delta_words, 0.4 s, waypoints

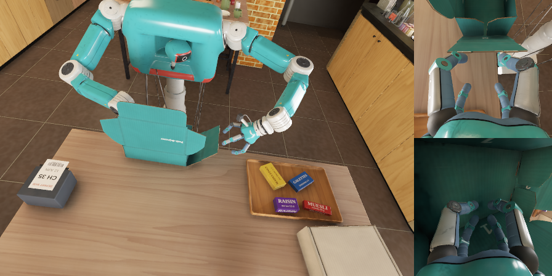R -125 732 599, 52 85 -5, 53 -37 -77, 27, tips 0 -20 123, 20 0 123, 0 20 124, -20 0 123. L 179 668 578, -67 74 7, -44 -47 76, 74, tips 0 44 124, 43 0 123, 0 -43 123, -43 0 124. Base. Camera 1636, 10 75 66, 99 -13 0

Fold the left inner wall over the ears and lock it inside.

R right 7 down 18 near 3 tipright 2 close 1t500500500i500500500m500500500r500500500 L right 1 down 42 near 1 tipleft 3 open 5t500502500i503500500m500497500r497500500 B500500500
